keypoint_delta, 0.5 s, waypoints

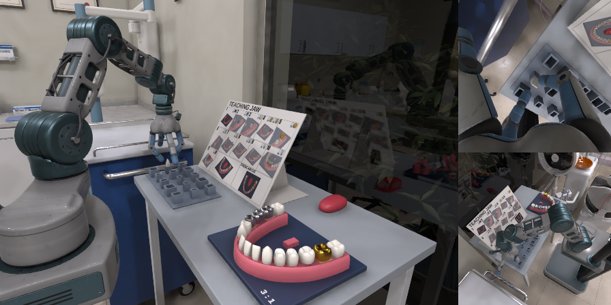R -230 316 968, 1 100 -1, 42 -1 -91, 160, tips 0 -126 136, 22 0 158, 0 125 137, -22 0 158. Base. Camera 383, 0 30 96, 100 0 0

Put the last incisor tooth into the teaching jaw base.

R501520500497499499499501501i500500500m500500500r500500500 B500500500
